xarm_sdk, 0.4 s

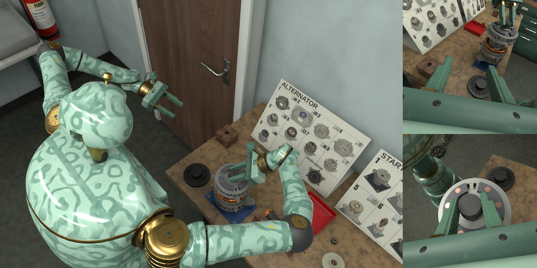R 397 -98 225, -50 57 -65, 75 66 0, 34. L 410 238 271, 35 -86 -37, -93 -37 -1, 54. Base. Camera -71 -521 1283, 38 47 -80, 76 -65 -3
right.set_servo_cartesian([397.5, -97.8, 225.3, -179.8, -49.2, 131.3])
right.set_gripper_position(259)
left.set_servo_cartesian([410.4, 238.0, 271.4, -178.4, -68.5, -69.7])
left.set_gripper_position(419)
base.move(0.0, 0.0, 0.0)

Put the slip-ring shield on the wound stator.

right.set_servo_cartesian([398.2, -97.5, 211.8, -179.8, -49.1, 131.6])
right.set_gripper_position(178)
left.set_servo_cartesian([410.4, 238.3, 271.4, -178.4, -68.5, -69.6])
